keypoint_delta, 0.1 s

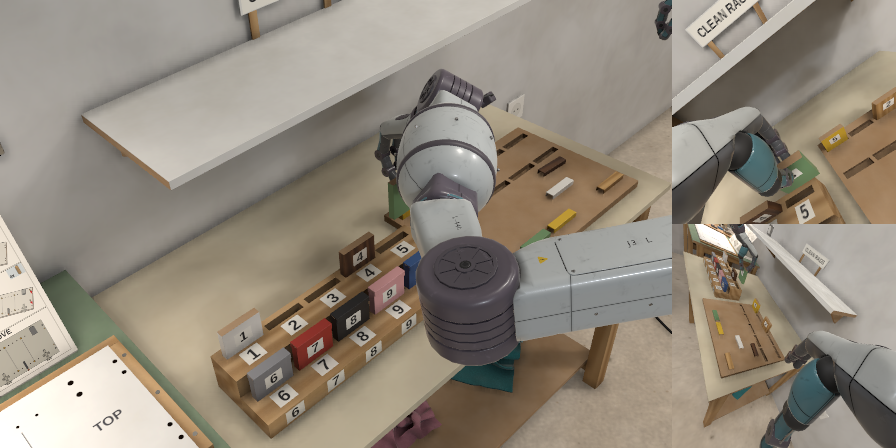R 740 743 1473, -1 100 0, -99 -1 13, 119, tips 21 -14 152, 30 130 154, 6 130 155. L 78 834 1131, -3 100 1, 64 3 -76, 10, tips 21 -41 153, 29 -71 155, 6 -71 155. Base. Camera 1824, -4 64 77, 100 7 0

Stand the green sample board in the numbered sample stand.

R500500500500499500500500500t500500500i500500500 L451483455493500505505500491t500484495i500510496m500506497
